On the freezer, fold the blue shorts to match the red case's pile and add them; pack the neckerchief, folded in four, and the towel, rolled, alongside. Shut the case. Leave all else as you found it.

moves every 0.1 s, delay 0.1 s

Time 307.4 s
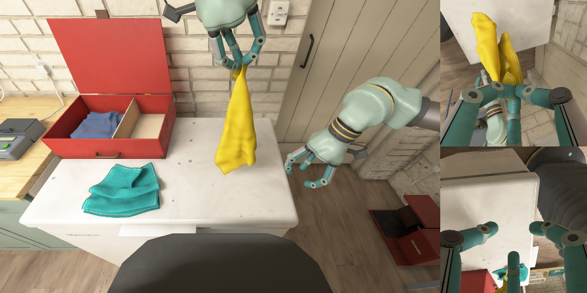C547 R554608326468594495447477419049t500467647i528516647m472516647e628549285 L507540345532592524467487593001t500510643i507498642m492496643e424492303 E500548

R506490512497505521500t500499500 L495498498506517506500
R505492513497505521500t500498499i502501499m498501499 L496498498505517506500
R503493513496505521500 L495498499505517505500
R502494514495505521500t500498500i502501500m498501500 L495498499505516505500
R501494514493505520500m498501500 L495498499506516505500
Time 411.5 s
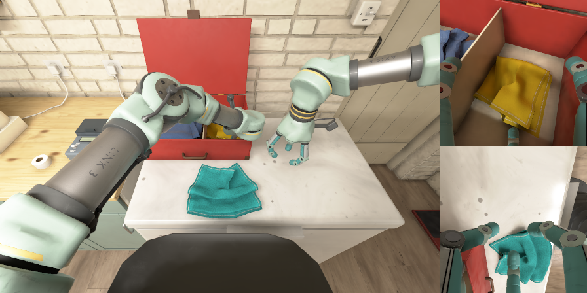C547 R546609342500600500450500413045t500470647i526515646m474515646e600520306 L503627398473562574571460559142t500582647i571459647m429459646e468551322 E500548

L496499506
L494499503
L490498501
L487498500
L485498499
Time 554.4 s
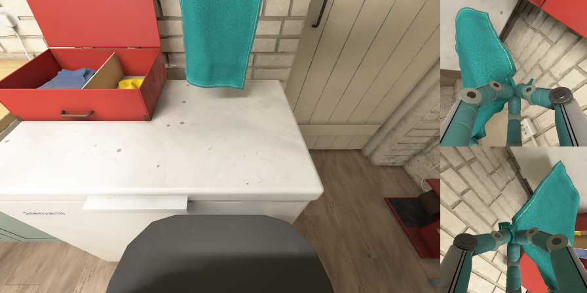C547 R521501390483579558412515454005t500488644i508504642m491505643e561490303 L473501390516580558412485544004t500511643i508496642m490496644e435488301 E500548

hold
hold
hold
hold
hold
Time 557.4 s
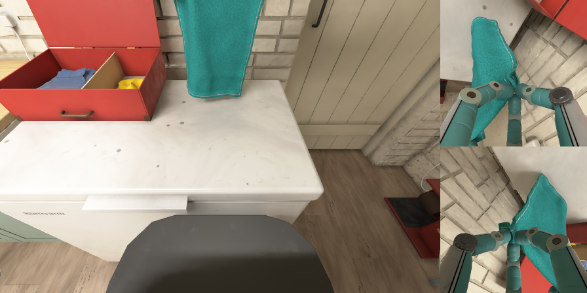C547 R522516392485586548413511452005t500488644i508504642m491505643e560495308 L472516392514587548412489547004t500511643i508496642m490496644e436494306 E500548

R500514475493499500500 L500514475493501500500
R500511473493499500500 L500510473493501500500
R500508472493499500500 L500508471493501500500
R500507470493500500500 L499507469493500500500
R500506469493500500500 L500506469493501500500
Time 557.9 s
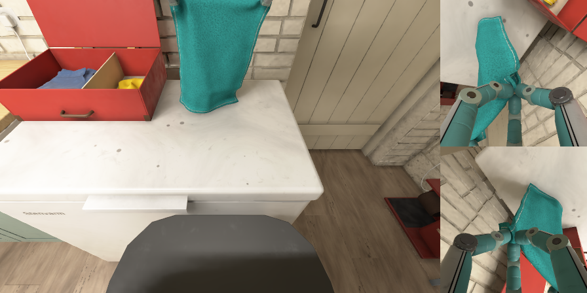C547 R522522382484591539413506451005t500488644i508504642m491505643e568495306 L472522382515591539413493548004t500511643i508496642m490496644e427493304 E500548

R500507468493500500500 L500507469492501500500
R501507469492499500500 L500507469492501500500
R501509471492499500500 L500508470493500500500
R501510472493499500500 L499509472493500500500
R500511473493499500500 L499511474493500500500
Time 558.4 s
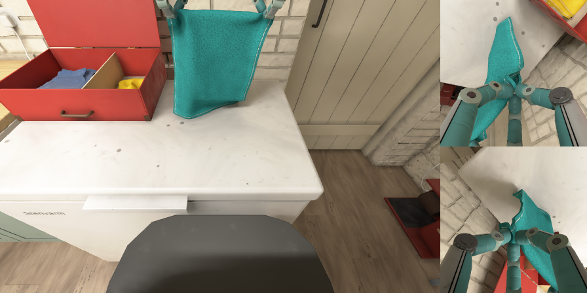C547 R522525370484594529414501450005t500488644i509505642m492505643e575494303 L472525370515594530413498549004t500511643i508496642m490497643e421492301 E500548

R500513475493499500500 L499513475493501500500
R500515476493500500500 L500515476493501500500
R500517477493500500500 L500517476493501500500
R500518477494499500500 L500518477493500500500e490505500
R500519477494499500500 L500519477494500500500e490505500
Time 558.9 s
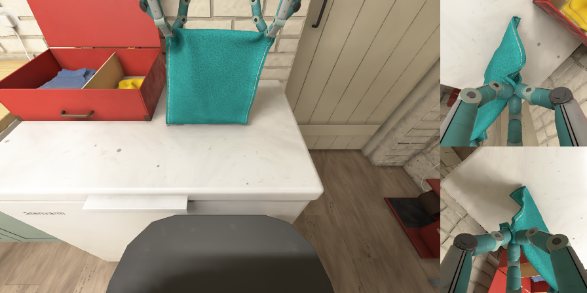C547 R522532360484597520414496449005t500488644i509505642m492505643e580495302 L472532360515597520413503550004t500511643i508496642m490497643e415492300 E500548

R500520478494499500500i477487482 L500520478494501500500
R501520478493500500500 L500520478494501500500
R500521479493500500500 L500521479493501500500
R500521479493499500500 L500521479493500500500
R500521479493499500500 L500521479493500500500
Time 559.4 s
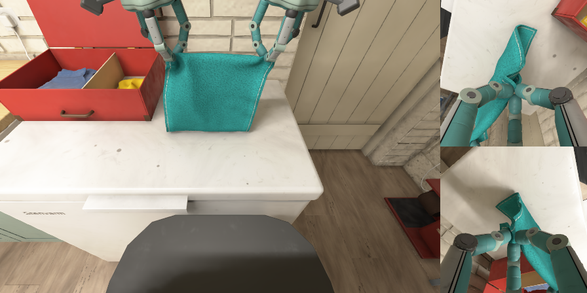C547 R522540351484598512414492449005t500488644i509505642m492505643e586499303 L472540351515598512414508550004t500511643i508496642m491497643e411495299 E500548

R500521479493499500500 L500521478493500500500
R500520478494499500500 L500520478493501500500
R500520478494500500500 L500520478493501500500
R500520478493500500500 L500520479493501500500
R500520479493499500500 L499520479493501500500
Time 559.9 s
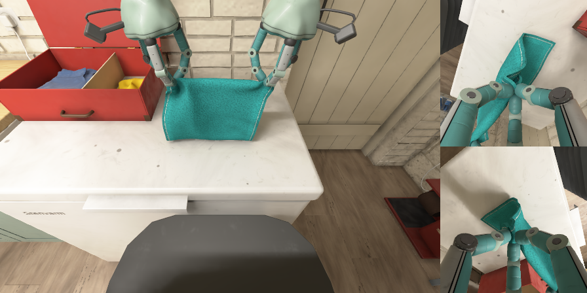C547 R522549343484599502415487449005t500488644i509505642m492505643e590503304 L473549342515599502414512550003t500510643i508496642m491497643e407499301 E500548

R501520479493499500500 L499520479493500500500
R501520479493499500500 L500520479493500500500
R500520479493500500500 L500520479493500500500
R500521479492500500500 L500520479493501499500
R500520480493499500500 L500520480493501499500
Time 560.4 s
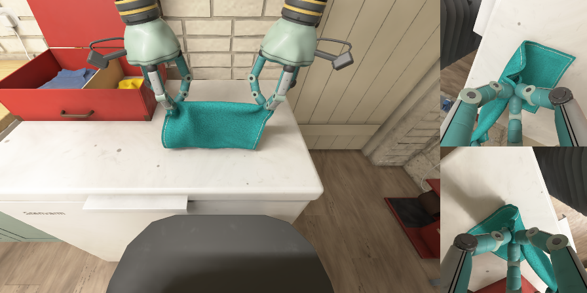C547 R522558334484598492415482450005t500488644i509505642m492505643e593509306 L473558334515599492414517548003t500510643i508496642m491497643e404503302 E500548

R500521480493499500500 L500520480493501500500
R500521480493499500500 L500521480493501500500
R500522480492499500500 L500521480493500500500
R500521481492499500500 L500522481492500500500
R500522482491499500500 L500522481491501500500
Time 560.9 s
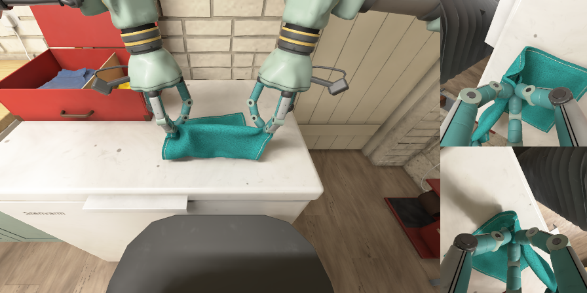C547 R522567326484597482416477451005t500488644i509505643m492505643e595514307 L473567326516597482415522547003t500510643i508496642m491498643e401509304 E500548

R500522482489500500500 L500522482489501500500
R501523483488499500500 L500522483488501500500
R501522484488499500500 L500522484488501500500
R500521485489499500500 L500521485489501500500
R500517487491499500500 L500518487491501500500
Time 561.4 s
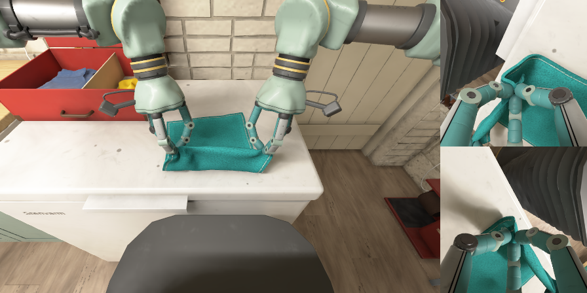C547 R522577319485593467416470454005t500488644i509505643m492505643e596522310 L473577319515593467415530544003t500510643i508496642m491498643e400516308 E500548

R500513490493500500500 L500513490493500500500
R500508493 L500508493
R500503496498500500500
hold
hold
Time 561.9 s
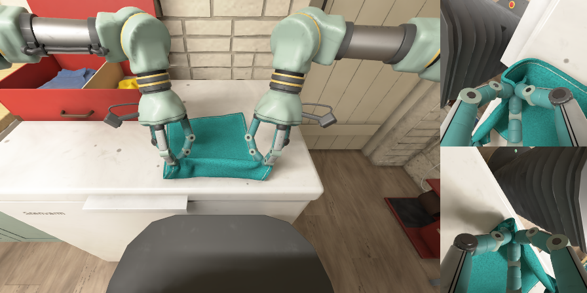C547 R522581316485590460416467457005t500488644i509505643m492505643e596527312 L473581315515590460416533542003t500510643i508496642m491498643e400521310 E500548

R500499499
hold
R499499500498499500500 L499498499499500500500
R497499501496498500500 L497499498496499499500
R493500503492497499500 L495499498492498499500
R490500505489496499500 L492500498489497499500
R488501506486494498500 L491500498486497500500
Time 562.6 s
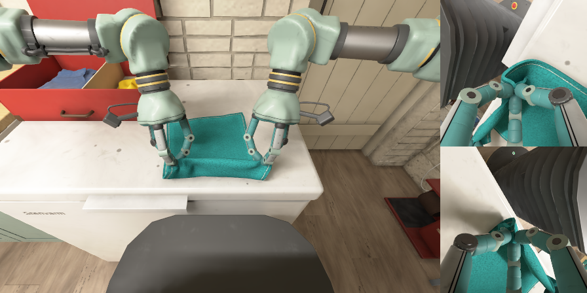C547 R521581316486589456417465456005t500488644i509505643m492505643e594527313 L472581315516589457415535540003t500510643i508496642m491498643e400522310 E500548

R488501506484493499500 L491501498484496500500
R490502506483492498500 L492502499482496499500i476514481
R492502505482492498500 L494502499482496499500
R494503504482494498500 L496503499482497499500
R496504504482495498500 L498504500482498499500
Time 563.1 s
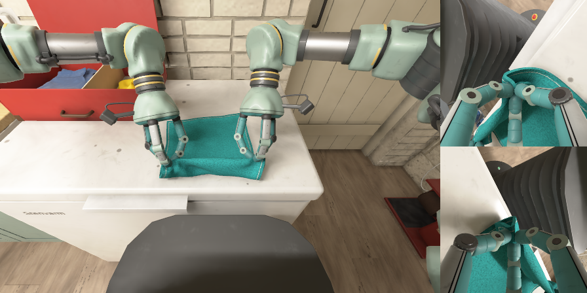C547 R517582319493577436420458457005t500488644i509505643m492505643e581529319 L469582314520576439414544527003t500510643i508495643m491498643e399527311 E500548

R498507503481497499500i476486481 L499507501481499498500
R499509503481498499500 L500509502480500498500
R500510502482499498500 L500510503482501498500
R500509503485499498500 L500509503484501498500
R499507504489499499500 L500508505489501498500
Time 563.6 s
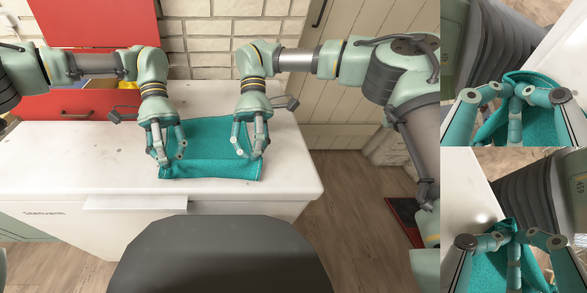C547 R516585320498557418421449466005t500488644i509505643m492505643e570535323 L468585315522557421415551513003t500510643i508495643m491498643e404535315 E500548

R499506506493499500500 L500506506493500499500
R499505507496500500500 L500504507496500499500
R499503506497500499500 L499502507497500500500
R500501504 L499502505
R500500501 L500501502
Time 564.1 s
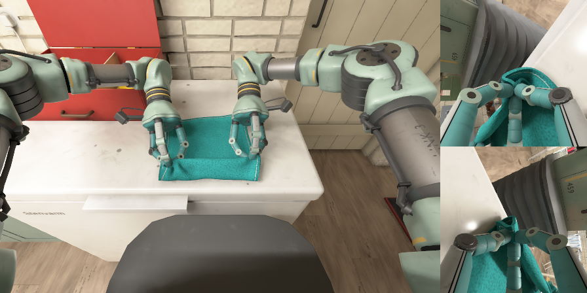C547 R516587323500547412421446472005t500488644i509505643m492505643e562538325 L468587318523547415416554507003t500510643i508495643m491498643e408539318 E500548

hold
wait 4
R501500497
hold
hold
R501499497
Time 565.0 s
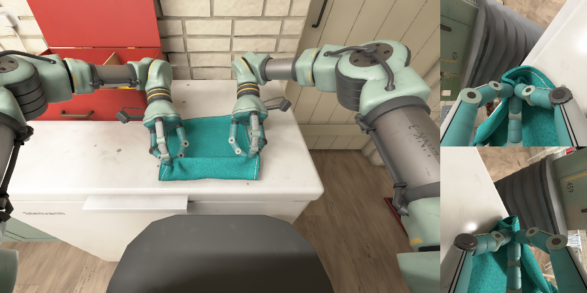C547 R516588324500547411420447472005t500488644i509505643m492505643e561538325 L468588319523546414416554507003t500510643i508495643m491498643e409540319 E500548

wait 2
R501499498 L500499500
R500500499 L500500500
R500501500 L500501501
R500502501 L500501502
R500502501 L500502503
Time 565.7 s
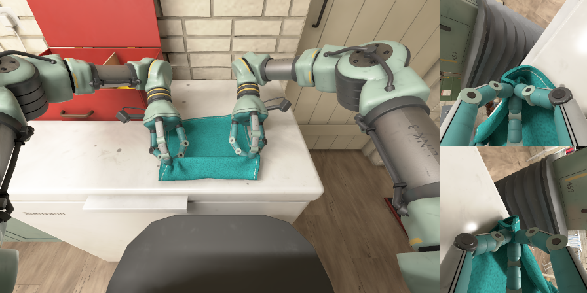C547 R516588324500546411420447472005t500488644i509505643m492505643e561538325 L468588319523546414416554507003t500510643i508495643m491498643e409540319 E500548

R500503501 L500502502
R500503500 L500503502
R500504499 L500503501
R500504499 L501504501
R501504498 L501504500
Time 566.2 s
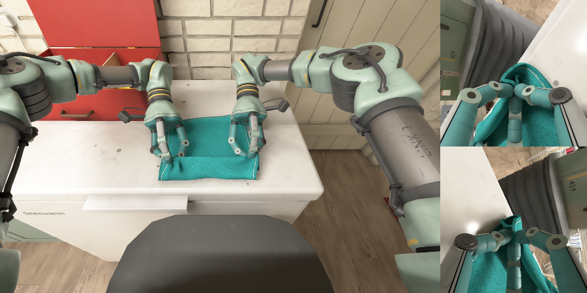C547 R516589325500547411420447472005t500488644i509505643m492505643e559539325 L467589321523546414416554507003t500510643i508495643m491498643e411541319 E500548

R501503498 L501503500
R501502498 L500502499
hold
hold
hold
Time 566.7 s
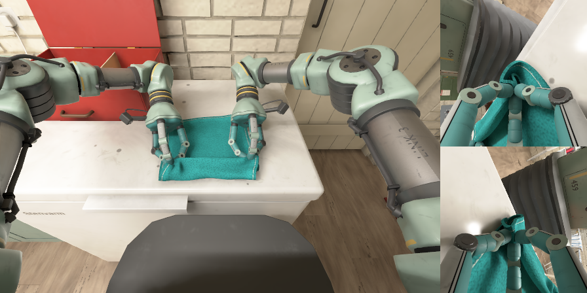C547 R516591325500546411420447472005t500488644i509505643m492505643e558540326 L467591321523546414416554507003t500510643i508495643m491498643e411542320 E500548

hold
L501498498t500482489i476514481m524511482
R500497497t500513492i483491488m517490488 L501497499t500489493i483510488m517507488
R500496497t500500499i498499498m501499498 L501496499t500502500i499501499m501498499
R500495497t500490502i510506503m490505503 L500495499t500512503i510494503m490491503
R501496497t500489503i512507504m488507504 L500495498t500513504i512493504m488490504
R501496498t500489503i513507504m487507504 Lt500512504i513492504m488490504
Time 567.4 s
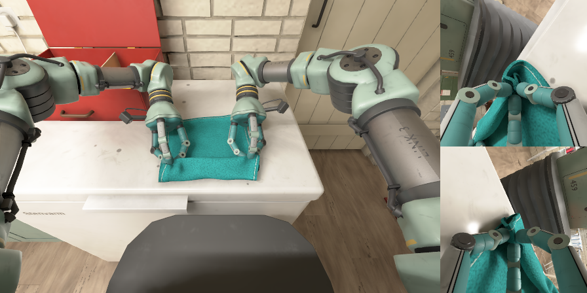C547 R516590325500547411420447472014t500483645i513507644m488507644e558540326 L467590321523546414416554507013t500516645i512493644m488494644e411541320 E500548

Rt500496501i506503501m494503502 L501496499t500504501i506496502m494496502
R500497500t500498500i502501500 L501496500t500502500
R500496502502500501500 L500495503502500500500
R500494504505500501500t500498500i502501500m498501500 L500494505505500500500t500502500i502499500m498499500
R499492506508500501500 L499493507508500501500t500502500
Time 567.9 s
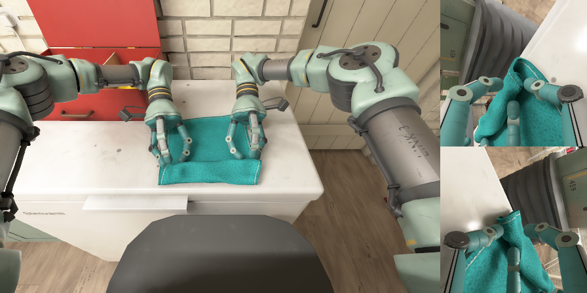C547 R516589326500547412421446471032t500476646i521512647m479512647e558539325 L467589322523547415416554507033t500525647i521488647m479488647e411541319 E500548

R499491507511501501500t500496500i503502500m496502500 L499491508511499502500t500503500i503499500m497499500
R499490508512501501500m497502500 L499491509513499502500t500503500i503499500m497499500
R500490507514501502500t500496500i503502500m497502500 L499489508514499502500t500503500i503499500m497499500
R500490504514501502500t500497500i503502500m497502500 L500489505514499502500t500504500i504498500m497498500e496481495
R500489501515501502500t500496500i504502500m497502500 L500489502514499502500m497498500
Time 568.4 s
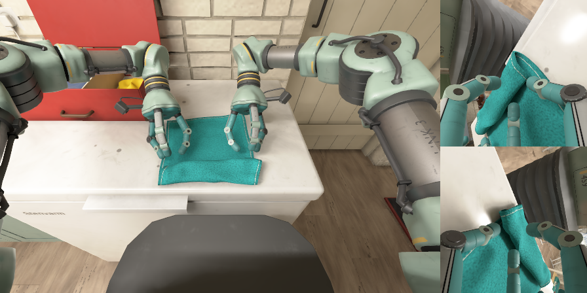C547 R515586330498561420421450464042t500471647i525514647m475514647e560535325 L467586326522561424415550515041t500529647i525486647m475486647e410535318 E500548

R500488499515501501500i504502500m497502500 L501488499515499503500t500504500i504498500m496498500
R500487498515501501500t500497500i503502500m497502500 L501487498515499503500m497498500
R500486497515501501500t500496500i503502500m497502500 L501486497515499503500t500504500i504498500m496498500
R501486496515501501500i503502500m497502500 L501486497515499502500
R501487496515501501500t500496500i503502500m496502500 L501486497515499503500t500504500i504497500m496498500
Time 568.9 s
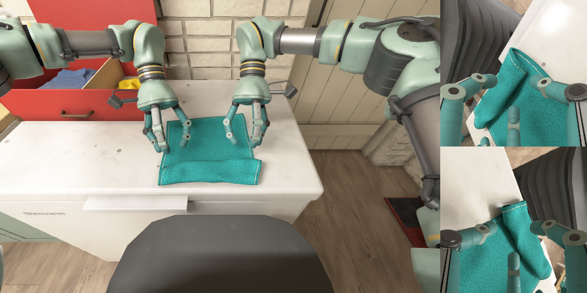C547 R515582331496576435421457455052t500466647i530517647m471517647e569529322 L467582327520576438413542523052t500534647i530483647m471483647e406527314 E500548

R501488496515501501500t500497500i503502500 L501488497515500503500
R501491496515501501500t500496500i503502500m496502500 L500491497515500503500t500504500i503498500m496498500
R500493496515500501500i503502500 L501494496514499503500
R500496495515500501500t500496500i503502500m497502500 L501496495514499503500t500504500i503498500m497498500
R499497494515500501500t500497500i503502500m497502500 L502496494515499503500
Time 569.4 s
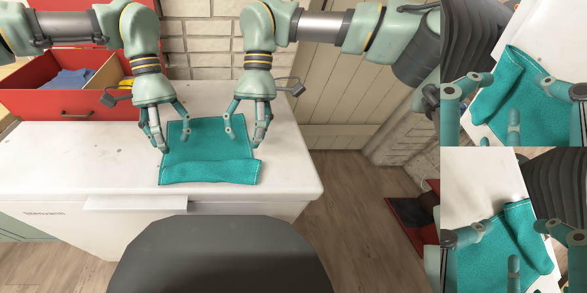C547 R515579331495588453422467448063t500460647i534519647m466520647e576524319 L467579327517588456411533531062t500539647i534481647m466481647e401521310 E500548

R499497492515501501500t500496500i504502500m497502500 L503497492515500503500t500504500i504498500m497498500
R499497490515501501500t500497500m497502500 L505497490515500502500
R499498488515501501500t500497500i504502500m497502500 L505498489515499502500t500504500i504498500m496497500
R498498487515501501500t500497500i503502500m496502500 L506498488514499503500
R497498486515501501500t500496500i503502500 L506498487515499503500t500504500i504498500m496497500
